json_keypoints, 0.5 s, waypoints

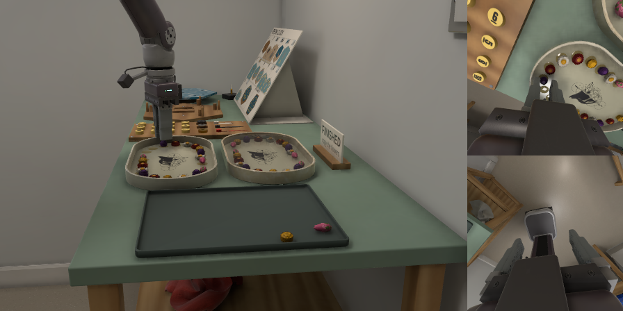R 333 -106 234, 0 0 -100, 0 -100 0, 94. L 76 690 41, 0 1 -100, 82 -57 0, 21. Base. Camera 708 -193 304, -43 86 -28, 89 45 -1
{"right": {"points": [332.9, -105.4, 354.4, 332.7, -48.6, 234.3, 332.8, -162.6, 234.5]}, "left": {"points": [75.5, 688.9, 161.3, 92.8, 678.4, 41.2, 58.6, 701.9, 41.4]}, "base": [0.0, 0.0, 0.000]}

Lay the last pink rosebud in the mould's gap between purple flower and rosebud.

{"right": {"points": [333.3, -105.9, 354.2, 333.1, -48.9, 234.2, 333.2, -162.9, 234.2]}, "left": {"points": [231.7, 599.3, 176.3, 257.9, 594.7, 56.2, 205.5, 605.3, 56.3]}}
